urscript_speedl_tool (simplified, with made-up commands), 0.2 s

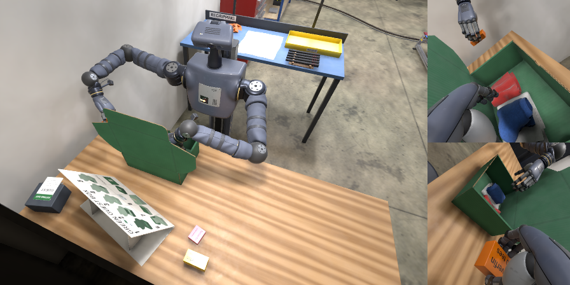R -536 796 806, -20 93 -29, 85 2 -53, 45, tips 15 17 124, 21 77 125, 4 78 125, -12 78 122, -28 74 110. L -175 812 637, 2 100 -1, 94 -3 -34, 96, tips 15 12 123, 21 -105 124, 4 -106 125, -13 -106 121, -29 -104 103. Base. Camera 962, 2 76 65, 100 -2 0

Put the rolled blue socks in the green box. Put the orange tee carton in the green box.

right: speedl(in_tool([0.000, 0.000, 0.000, 0.00, 0.00, 0.00]), a=5)
right: rq_move(175)
right: set_thumb([0.000, 0.000, 0.000])
right: set_index([0.000, 0.000, 0.000])
right: set_middle([0.000, 0.000, 0.000])
right: set_ring([0.000, 0.000, 0.000])
right: set_little([0.000, 0.000, 0.000])
left: speedl(in_tool([0.023, 0.193, -0.063, 0.12, -0.02, -0.13]), a=5)
left: rq_move(0)
left: set_thumb([0.000, 0.000, 0.000])
left: set_index([0.000, 0.000, 0.000])
left: set_middle([0.000, 0.000, 0.000])
left: set_ring([0.000, 0.000, 0.000])
left: set_little([0.000, 0.000, 0.000])
set_base([0.000, 0.000, 0.00])
